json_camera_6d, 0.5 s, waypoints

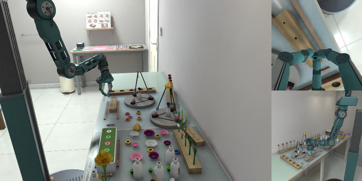R -194 25 1421, 2 93 36, -55 -29 78, 12, tips 0 -16 152, 9 5 152, -14 8 153. Base. Camera 620, -3 -93 -36
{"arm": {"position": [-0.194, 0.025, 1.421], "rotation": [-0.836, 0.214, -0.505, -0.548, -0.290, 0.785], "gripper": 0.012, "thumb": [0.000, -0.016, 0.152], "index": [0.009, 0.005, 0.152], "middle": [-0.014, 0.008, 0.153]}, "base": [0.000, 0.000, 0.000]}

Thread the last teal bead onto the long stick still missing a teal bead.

{"arm": {"position": [-0.133, -0.039, 1.415], "rotation": [-0.666, 0.174, -0.725, -0.742, -0.247, 0.623], "gripper": 0.000, "thumb": [0.000, -0.011, 0.150], "index": [0.007, 0.003, 0.151], "middle": [-0.008, 0.004, 0.150]}, "base": [0.000, 0.000, 0.000]}
